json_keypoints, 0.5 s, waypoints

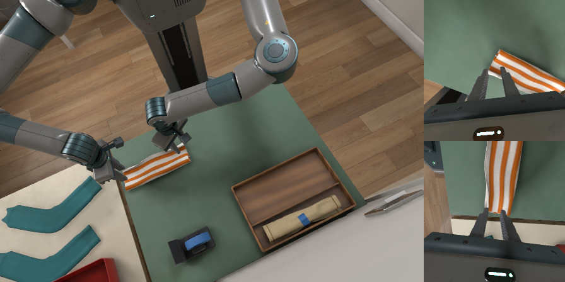R 442 -401 834, 0 1 -100, 100 -7 0, 32. L 439 -170 834, 0 0 -100, 57 -82 0, 33. Base. Camera 841 -117 1702, -39 6 -92, 41 91 -11
{"right": {"points": [441.2, -401.8, 953.7, 415.8, -399.1, 833.6, 467.5, -403.0, 833.8]}, "left": {"points": [438.9, -170.0, 953.5, 453.7, -191.8, 833.4, 423.3, -147.9, 833.6]}, "base": [0.0, 0.0, 0.000]}

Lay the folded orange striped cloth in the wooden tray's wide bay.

{"right": {"points": [450.1, -402.2, 955.0, 429.1, -419.5, 834.9, 471.1, -384.1, 835.0]}, "left": {"points": [449.4, -168.4, 955.5, 457.4, -193.3, 835.3, 440.5, -142.6, 835.6]}, "base": [0.2, 0.0, 0.000]}
